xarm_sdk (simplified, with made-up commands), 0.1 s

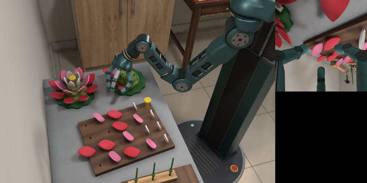R 481 -259 129, 55 28 -79, -23 96 17, 63, tips 0 -40 152, 35 20 152, -34 20 153. Base. Camera 913 504 1057, -40 -55 -74, -83 56 3
arm.set_servo_cartesian([480.9, -258.8, 128.5, 167.6, 36.1, -173.6])
arm.set_gripper_position(363)
arm.move_thumb(0.0, -39.8, 152.3)
arm.move_index(34.8, 20.1, 152.4)
arm.move_middle(-34.3, 19.8, 152.6)
base.move(0.0, 0.0, 0.0)

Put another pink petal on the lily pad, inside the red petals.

arm.set_servo_cartesian([529.1, -238.7, 136.9, 169.4, 34.9, -187.0])
arm.set_gripper_position(362)
arm.move_thumb(0.0, -39.9, 152.1)
arm.move_index(34.2, 20.3, 152.3)
arm.move_middle(-34.6, 19.5, 152.5)
